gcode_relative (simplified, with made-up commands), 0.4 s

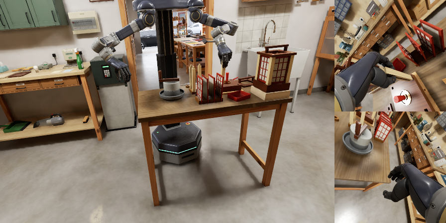R 407 -508 1003, 0 0 -100, 64 77 0, 43, tips 15 18 124, 21 76 125, 4 77 125, -12 77 122, -27 79 109. L 516 159 1005, 6 9 -99, -97 24 -4, 16, tips 15 -28 124, 24 -59 125, 7 -59 126, -10 -43 56, -22 -41 51. Base. Camera 1555 -679 1303, -84 32 -43, 39 92 -8

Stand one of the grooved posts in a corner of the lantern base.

T1 G91 G1 X-0.4 Y0.0 Z0.1 A0.0 B0.0 C0.0 S43.1
T2 G91 G1 X-1.4 Y0.0 Z-1.0 A0.2 B0.5 C0.0 S1.1
T2 M100 (thumb) -0.6 5.1 2.1
T2 M100 (index) 0.8 -3.7 1.7
T2 M100 (middle) -0.1 -2.7 1.1
